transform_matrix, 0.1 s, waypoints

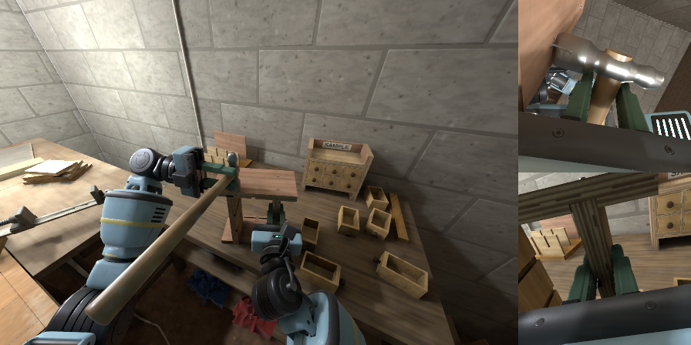R 537 -77 973, 99 -15 1, -15 -99 0, 18. L 511 36 1103, -34 -94 0, 10 -3 99, 27. Base. Head -4 34. Camera 200 -5 1330, 82 -6 -57, -7 -100 0
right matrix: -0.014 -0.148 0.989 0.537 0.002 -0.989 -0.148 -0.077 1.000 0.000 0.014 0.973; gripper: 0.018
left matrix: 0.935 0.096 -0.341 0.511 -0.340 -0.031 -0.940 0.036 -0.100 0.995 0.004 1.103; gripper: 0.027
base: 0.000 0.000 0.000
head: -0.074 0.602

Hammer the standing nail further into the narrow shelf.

right matrix: -0.016 -0.148 0.989 0.539 -0.011 -0.989 -0.149 -0.078 1.000 -0.013 0.015 0.974; gripper: 0.000
left matrix: 0.933 0.111 -0.342 0.513 -0.338 -0.049 -0.940 0.032 -0.121 0.993 -0.008 1.143; gripper: 0.000
head: -0.071 0.602
